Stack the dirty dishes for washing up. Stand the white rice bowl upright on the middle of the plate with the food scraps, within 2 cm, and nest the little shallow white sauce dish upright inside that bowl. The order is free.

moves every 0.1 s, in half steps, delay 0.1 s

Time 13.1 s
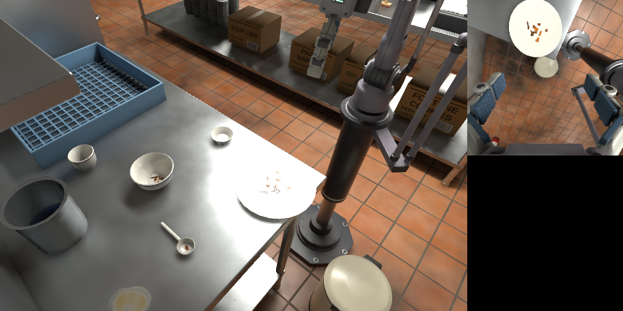C547 R540571378491600503539501592106

hold
R488510503500498503500
R467526507500496510500
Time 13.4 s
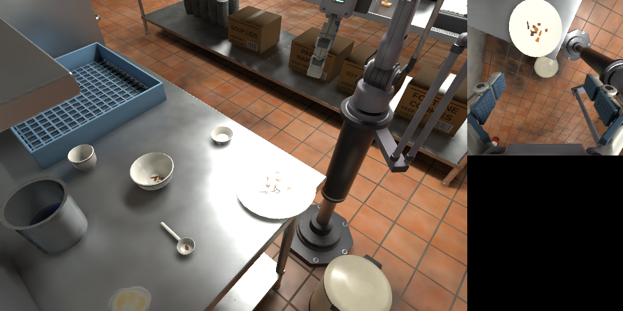C547 R540571378490600503539501592106

R443542511499496514500
R428552514498494519460
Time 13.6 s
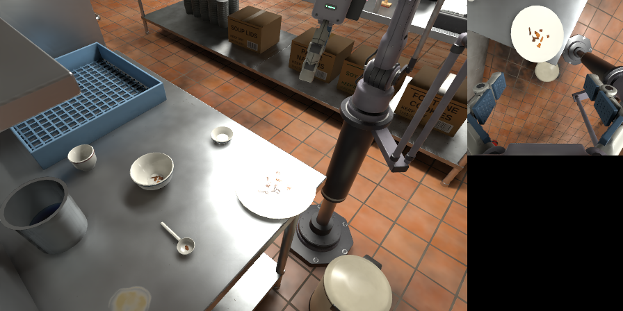C547 R535574379486599502538503593106

R418558516500492523460
R415560516500492523460
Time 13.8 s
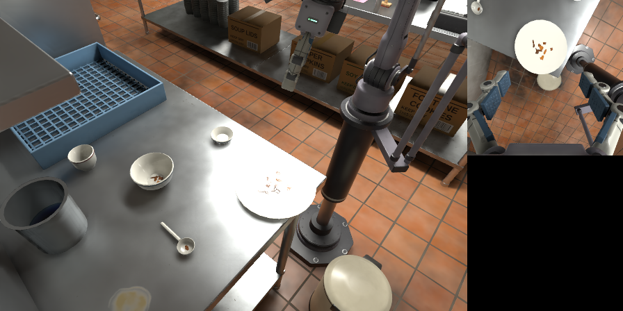C547 R527580380479598501535507593086

R415558516500492523470
R412560517498492524500
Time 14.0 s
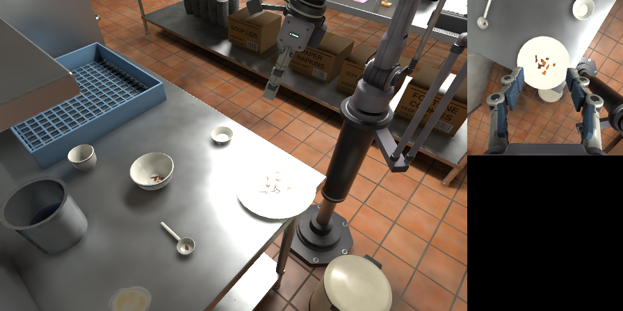C547 R518587382471596500532509594054

R414560518498492524500
R414560518500492523500
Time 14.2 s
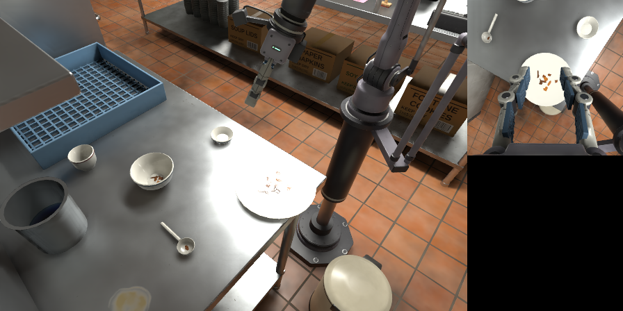C547 R508594383463593498528513595044

R415558516500492523500
R415558516498494524500
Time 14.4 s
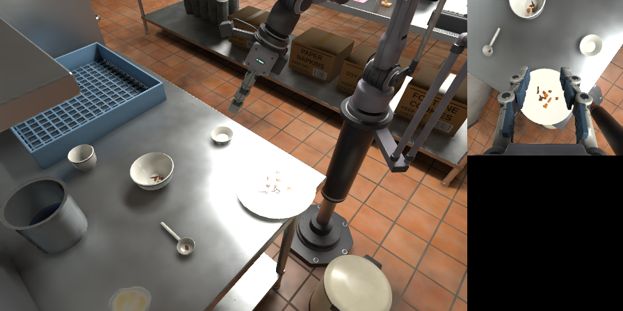C547 R499600385456590497524515596044

R415560516498494524500
R415560516498492524500
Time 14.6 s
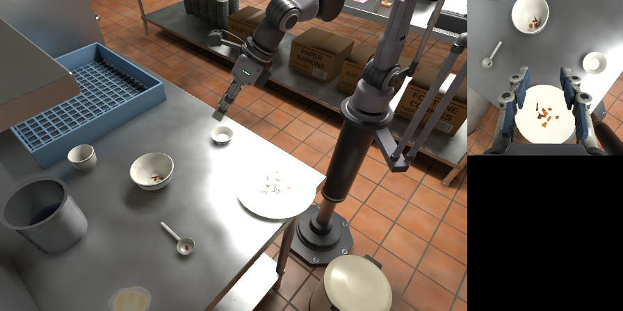C547 R490607387448585495520517596044

R416560515500492523500
R416562515500492523500
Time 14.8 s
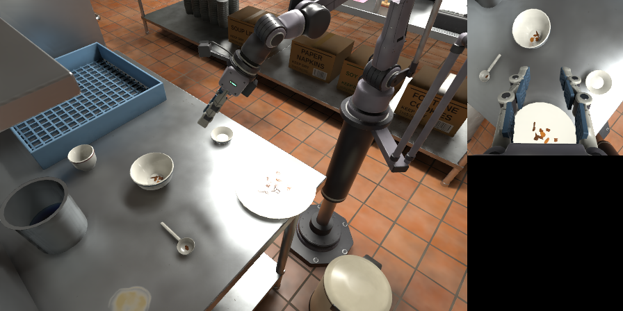C547 R481613389441580493515519597044

R418562513500492523500
R419562512500492523500
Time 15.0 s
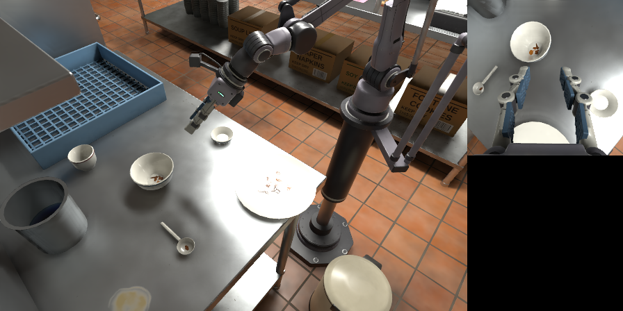C547 R472620390435575492511520597044

R426560510498492522500
R435554507498494519500
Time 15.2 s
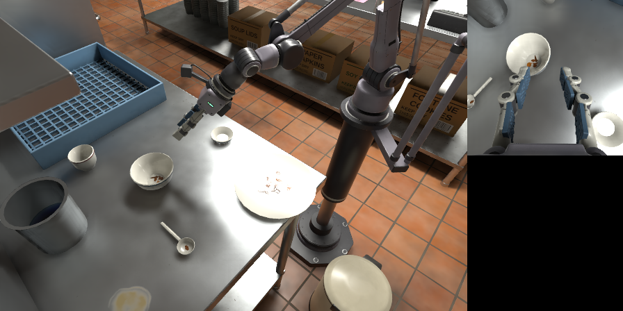C547 R463626392429569489506521598044

R448546504499496514500
R459540500500496513500
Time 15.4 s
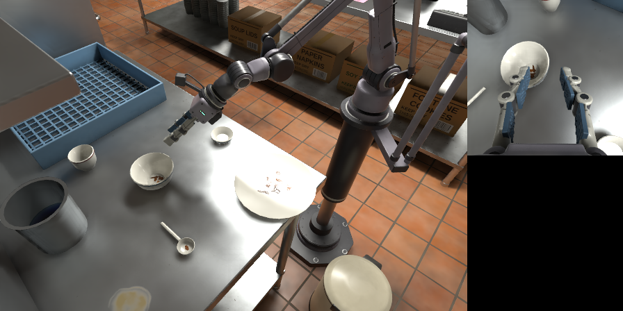C547 R456632392425565487503522597044

R474528500
R490512500
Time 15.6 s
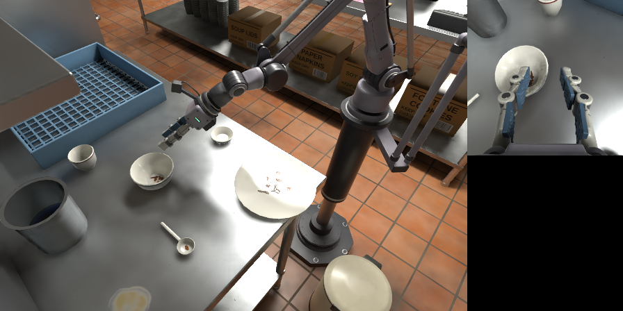C547 R452636392422561486500522597044

R498504499500500500500
hold
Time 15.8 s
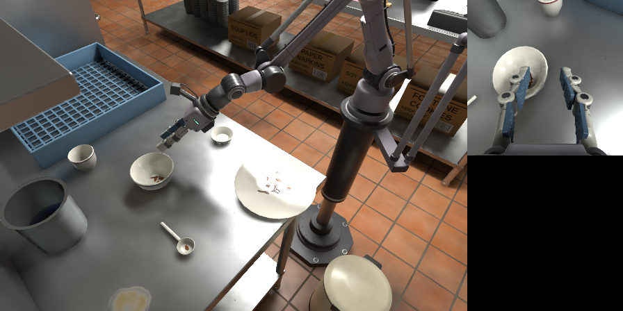C547 R452637392422561486500522597044

hold
R491510498
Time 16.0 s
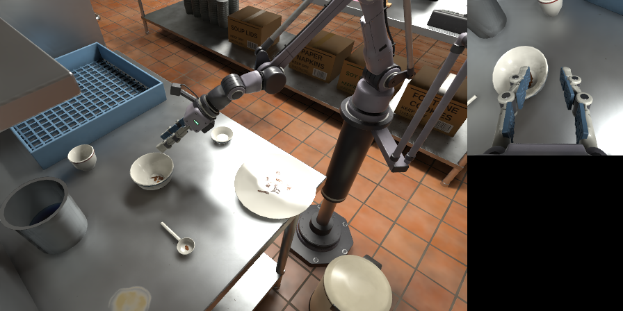C547 R452637392422561486500522597044

R476526491
R468538489
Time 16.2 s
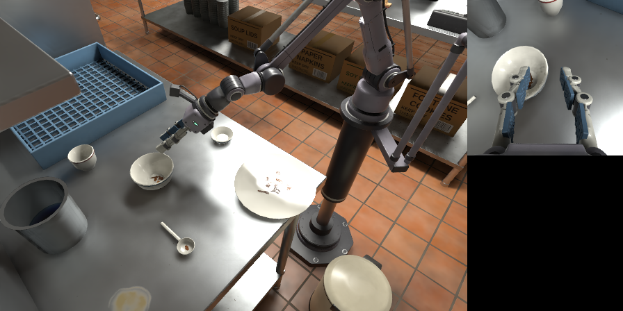C547 R450639392422561486500522597044

R469540491
R474536494
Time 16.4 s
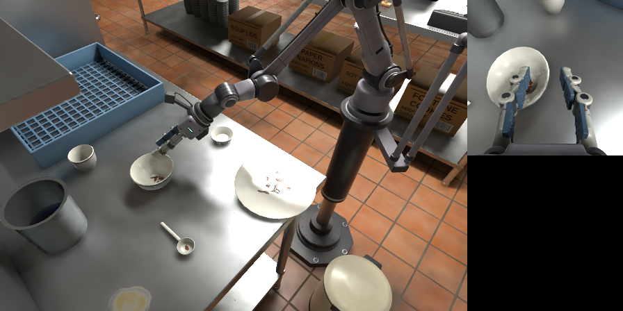C547 R447643390422561486500522597044

R478530495
R487518497
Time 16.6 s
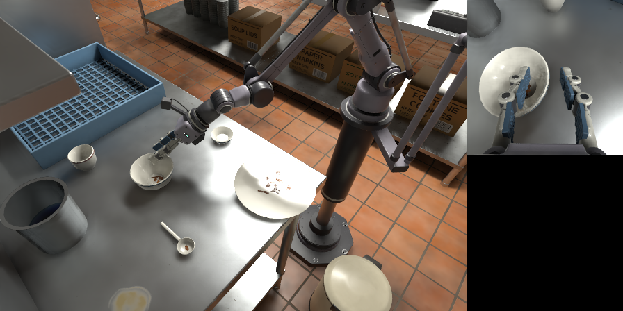C547 R444647390422561486500522597044

R496506499
hold
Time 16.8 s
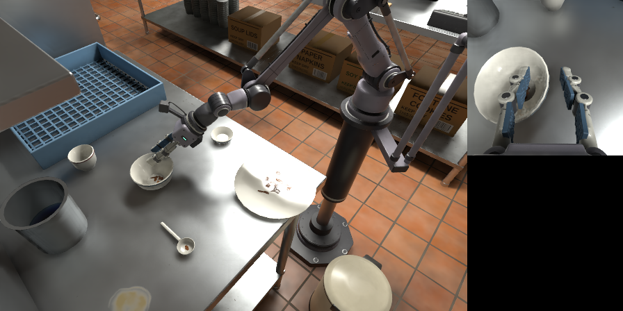C547 R443648390422561486500522597044

R500500500500500500460
R500500500500500500460
R500500500500500500460
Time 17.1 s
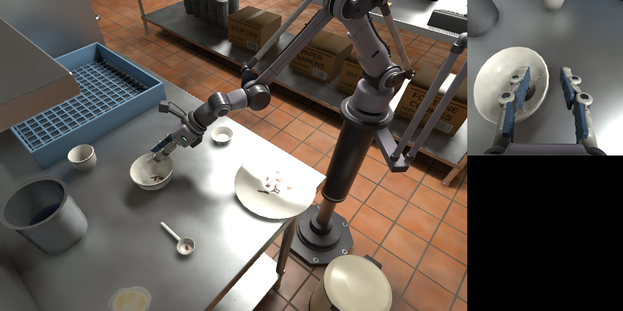C547 R443648390422561486500522597044

R500500500500500500467
hold
